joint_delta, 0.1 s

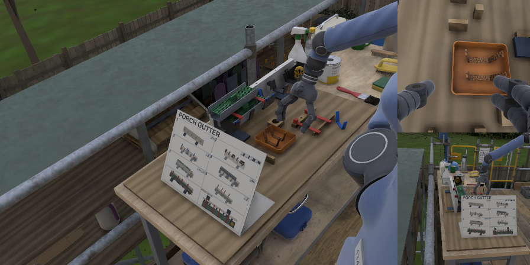R joints 54 132 -90 106 -41 38 118, 193 -861 107, 35 29 -89, 73 -68 7, 90, tips 0 -57 177, 15 55 178, -15 55 178. Torso joints 690. Base. Camera 348 389 1050, 15 -78 -61, -99 -9 -13

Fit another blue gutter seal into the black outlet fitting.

R524536459490511502517501t500500500i500500500m500500500 B500500500
